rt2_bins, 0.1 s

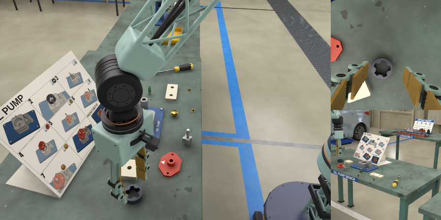R 840 304 83, -1 -2 -100, 48 88 -2, 76. Camera 714 712 691, 7 -77 -63, -99 -10 2

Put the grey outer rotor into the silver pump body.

0 128 128 127 128 128 128 145
